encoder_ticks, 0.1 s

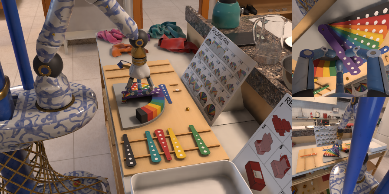R joints 11 16 8 126 2 37 -28, 417 -5 872, 1 6 -100, 92 39 4, 25, tips 0 -21 132, 19 10 133, -17 8 132. Torso joints 482. Base. Camera 216 -1170 1573, 16 84 -52, 98 -20 -2
2169,2231,2141,3486,2076,2472,1733,25,0,-21,132,19,10,133,-17,8,132,482,0,0,2048

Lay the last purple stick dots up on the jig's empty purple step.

2167,2236,2140,3490,2074,2463,1735,10,0,-20,131,13,7,129,-13,8,129,482,0,0,2048
